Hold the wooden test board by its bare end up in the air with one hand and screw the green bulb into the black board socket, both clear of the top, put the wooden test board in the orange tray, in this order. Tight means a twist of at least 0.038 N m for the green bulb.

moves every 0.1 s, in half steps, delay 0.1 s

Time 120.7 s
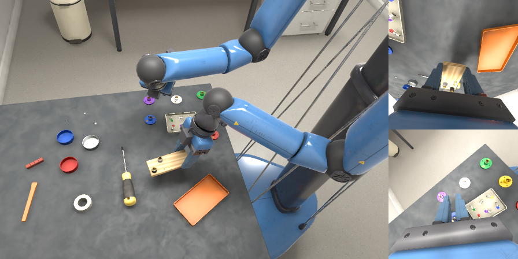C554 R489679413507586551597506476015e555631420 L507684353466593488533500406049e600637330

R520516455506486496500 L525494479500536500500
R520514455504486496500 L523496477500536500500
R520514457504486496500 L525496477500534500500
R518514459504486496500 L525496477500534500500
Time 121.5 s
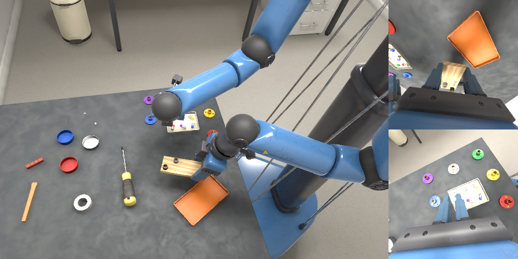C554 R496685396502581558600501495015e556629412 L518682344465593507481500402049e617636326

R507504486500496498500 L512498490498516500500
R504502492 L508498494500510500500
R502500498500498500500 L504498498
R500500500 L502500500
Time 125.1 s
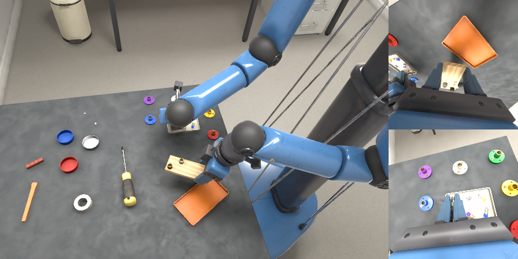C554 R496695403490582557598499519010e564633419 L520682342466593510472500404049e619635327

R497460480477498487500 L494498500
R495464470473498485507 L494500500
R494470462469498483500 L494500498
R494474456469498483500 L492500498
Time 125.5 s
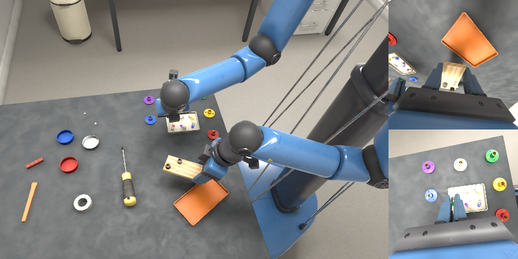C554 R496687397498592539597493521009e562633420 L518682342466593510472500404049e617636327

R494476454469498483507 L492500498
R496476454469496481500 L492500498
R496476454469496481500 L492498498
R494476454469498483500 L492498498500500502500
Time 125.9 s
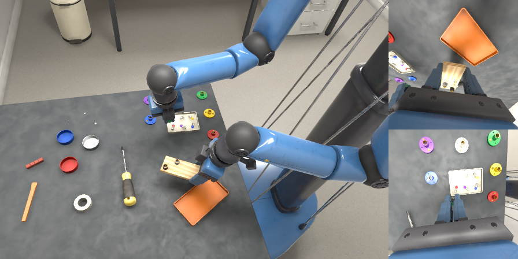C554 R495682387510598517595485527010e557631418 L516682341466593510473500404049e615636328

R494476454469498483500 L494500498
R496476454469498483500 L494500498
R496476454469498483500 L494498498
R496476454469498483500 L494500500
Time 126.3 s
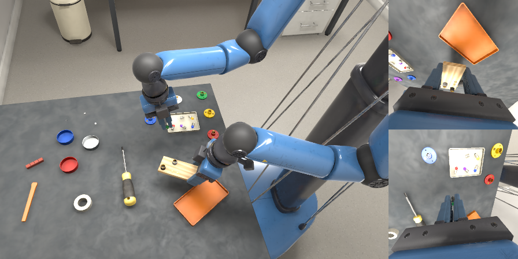C554 R493677377523597494593480532010e550628417 L515682341465593510473500404049e614636328

R494474454469496483500 L496500500
R494476454469496481500 L496500500
R496480450467498481500 L496498500
R496486448467498483500 L496498498
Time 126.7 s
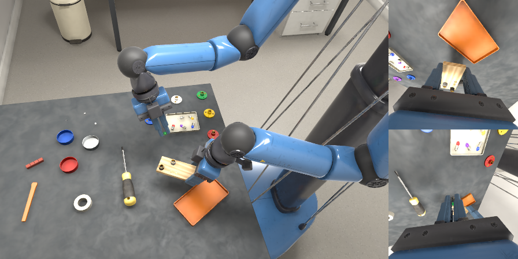C554 R492672366536589473589476539010e543624416 L514682341465593510473500404049e613636328

R496492448469498483500 L496500498
R496500446469498483500 L496500500
R496506446469498483500
R494510448471498485500
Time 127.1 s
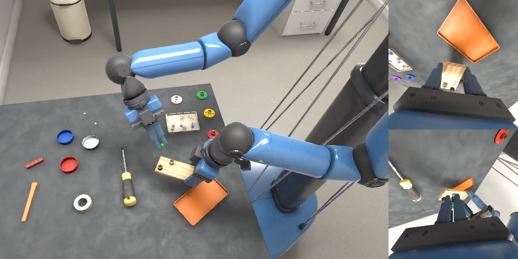C554 R491672354548575454585475547010e536619414 L513682341465593510473500404049e613636328

R494510454473498487500
R497506464478498489500
R499504476486500493500
R499502486492500496500
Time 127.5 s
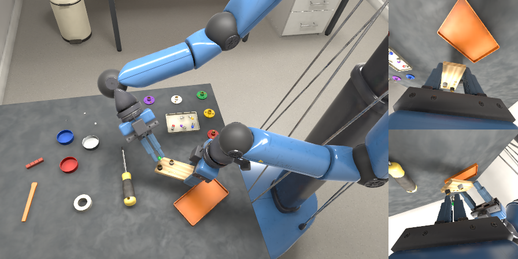C554 R490673346554562443582476552010e528612410 L513682341465593510473500404049e613636328

hold
R500500498
hold
hold
hold
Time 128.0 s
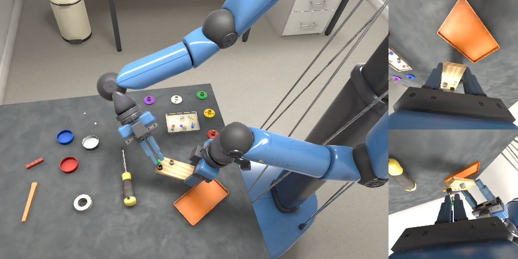C554 R490673345555561443582476553010e527611410 L513682341465593510473500404049e613636328

R500504500492498510500
R500506500485494521500
R502508500483494523500
R500506500485496519500 L500498500
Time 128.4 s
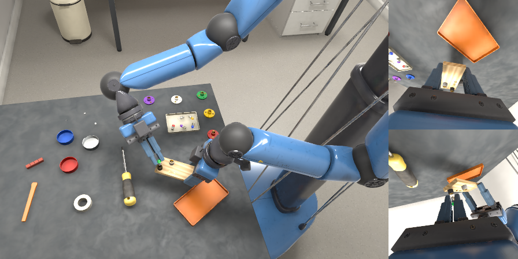C554 R490675345549562439582491557010e531615412 L513682341465593510472500404049e613636328

R500504500490498512500
R500502500496498506500
hold
hold
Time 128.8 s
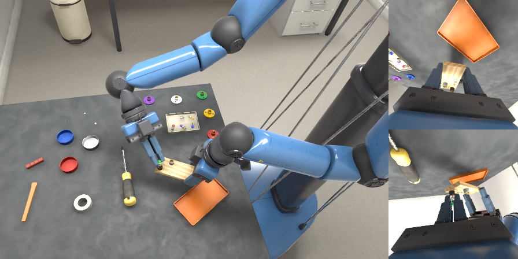C554 R490675345547562437581498558010e533617413 L513682341465593510473500404049e612636328

hold
R500500498
R500500498498500498500
R502502498 L500500500
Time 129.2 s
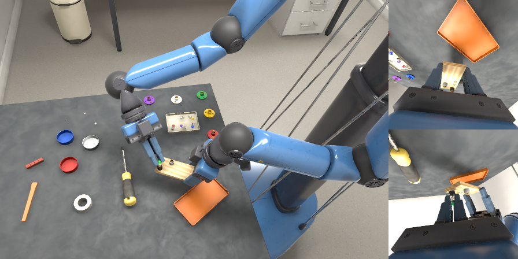C554 R490675345547561437581498558010e533617413 L513682341465593510473500404049e612636328

R500504500
R500506500
R500506500500504500500
R500506500502518500500
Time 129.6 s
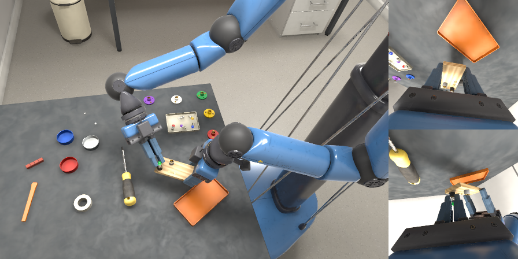C554 R490677344547561436582498557010e533617413 L513682341465593510472500404049e612636328

R502504500500530500500
R502500502500536500500
R502498502500538500500
R502500500498538500500
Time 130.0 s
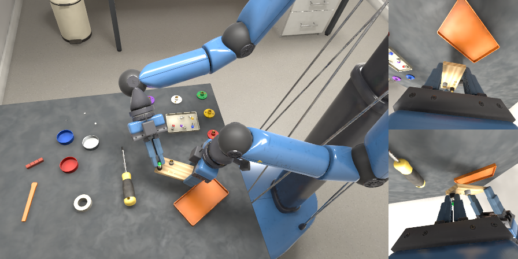C554 R490677345529562427594498535010e546626419 L513682341465593510472500404049e612636328

R502500500498536500500
R502500500500522498500
hold
R500500500
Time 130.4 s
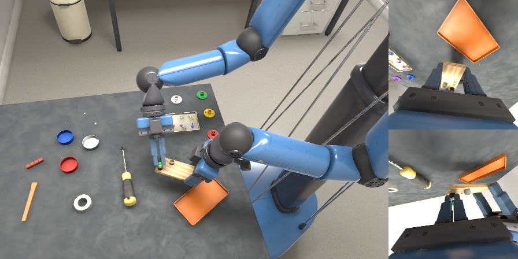C554 R491677345516561422598497518010e554630422 L513682341465593510472500404049e612636328

hold
R500500500500500500512
hold
hold
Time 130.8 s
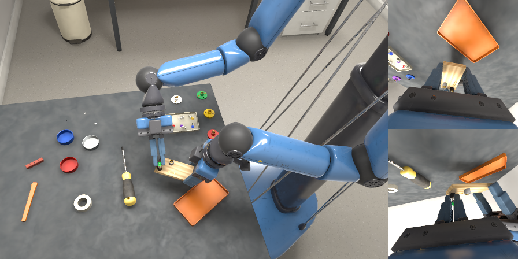C554 R491677345516561422598497518010e554630422 L513682341465593510472500404049e612636328

hold
R500498500502500500500
R500498500516500503500
R500498500528500507500
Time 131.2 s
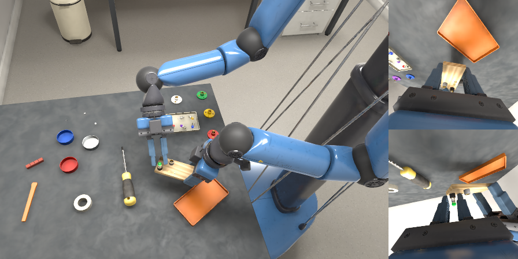C554 R491677345515565426598497518022e554630421 L513682341465593510473500404049e612636328

R502496500534500507500
R502496500536500507500
R500496498536500509500
R500496498536498509500
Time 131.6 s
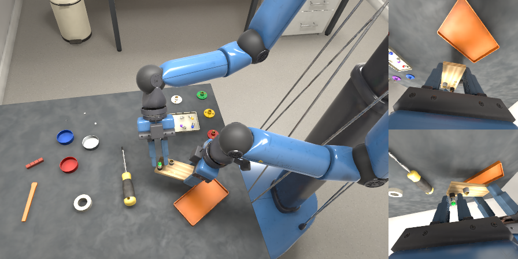C554 R491677345511583446598498517022e553629417 L513682341465593510473500404049e612636328

R500496500536498507500
R500496498534500507500
R502498498534500509500
R502498498536500509500
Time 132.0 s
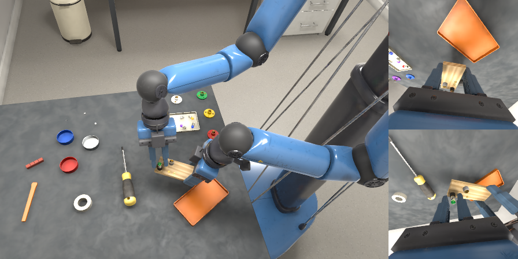C554 R491676344506595470598499517022e551626410 L513682341465593510473500404049e612636328

R502498498536500507500
R500498498534500507500
R500498498528500507500
R502498500522500505500
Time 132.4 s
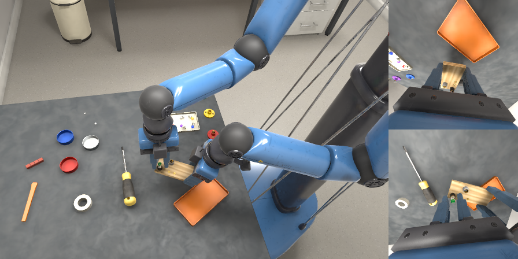C554 R491676344501600494599500517022e549622402 L513682341465593510473500404049e612636328

R502500500
hold
R500500502500500500500
hold
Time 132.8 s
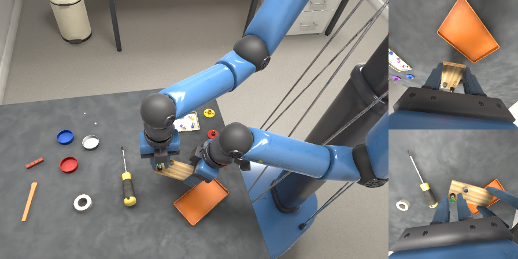C554 R491676344500600499599500517022e548621400 L513682341465593510472500404049e612636328

R500500500500500500497
hold
hold
hold
R502498500500500500497
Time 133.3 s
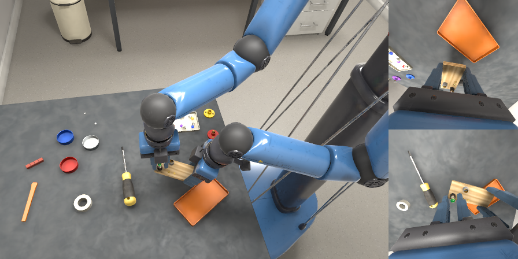C554 R491676344500600499599500517019e548621400 L513682341465593510473500404049e612636328

R500498500500500500497
R500500500
R500500500500500500497
hold
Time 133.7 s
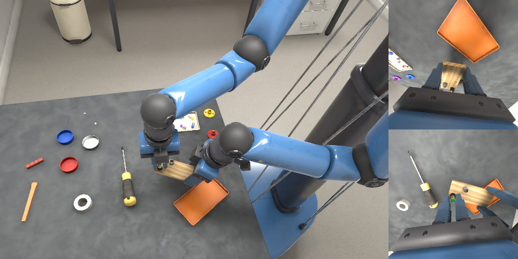C554 R491676344500600499599500517013e548621400 L513682341465593510473500404049e612636328

R502500500500500500497
hold
R502500502500500500497
hold
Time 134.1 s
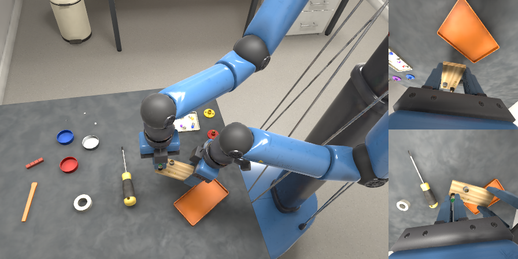C554 R491676344500600499599500517009e548621400 L513682341465593510472500404049e613636328

hold
R500500500500506500500
R500500500500534500500
R502500500500566498500
R502500500500590498500
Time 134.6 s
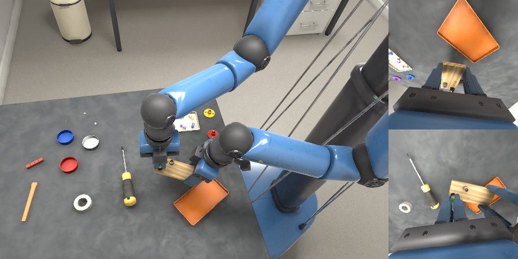C554 R491676344500600499600500499009e548621400 L513682341465593510472500404049e612636328

R502500500502602500500
R500500500502608500500
R502500500500610498500
R502500500500610500500
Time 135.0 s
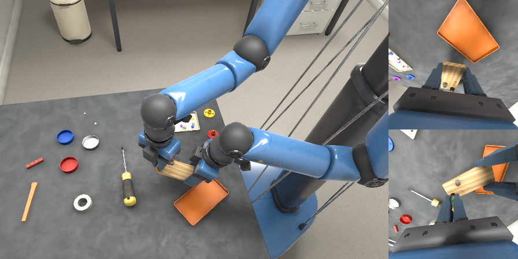C554 R491676344500600500571500429009e548621400 L513682341465593510472500404049e612636328

R502500500500608500500
R502500500500608500500
R502500502500608498500
R502500500500608498500
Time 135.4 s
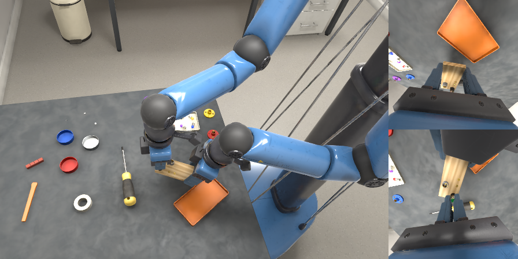C554 R491676344500600500496500400009e548621400 L513682341465593510472500404049e612636328

R500500500500608500500
R500500500500608500500
R502500500500610500500
R502500500500610500500
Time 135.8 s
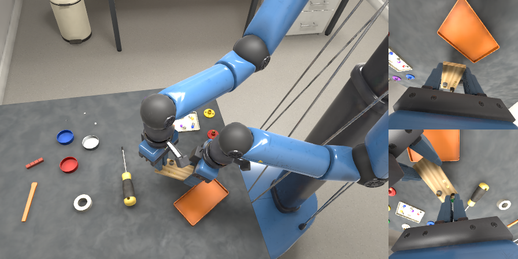C554 R491676344500600500424500436009e548621400 L513682341465593510472500404049e612636328

R502500500500608498500
R502500500500608498500
R500500500500606500500
R500500500500598500500
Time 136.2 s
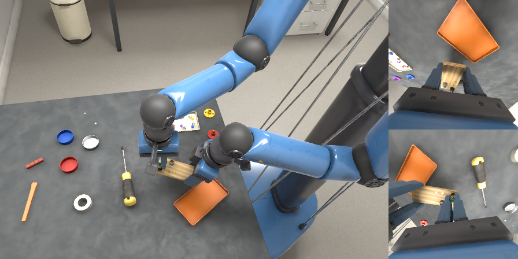C554 R491676344500600500401500512009e548621400 L513682341465593510473500404049e612636328

R500500500500582500500
R502500500500548500500
hold
hold
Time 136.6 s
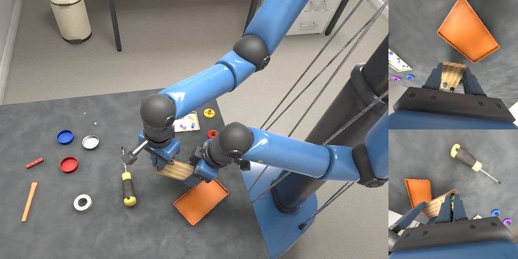C554 R491676344500600500418500558009e548621400 L513682341465593510473500404049e612636328

hold
R500500500500500498508
hold
hold
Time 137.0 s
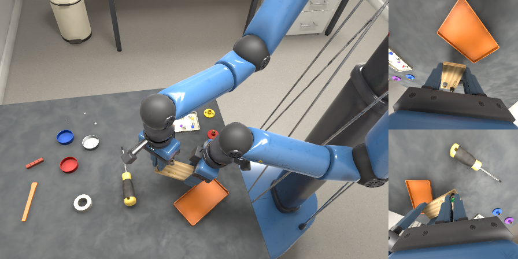C554 R491676344501600500418501558009e548621400 L513682341465593510473500404049e612636328

hold
hold
hold
hold
hold
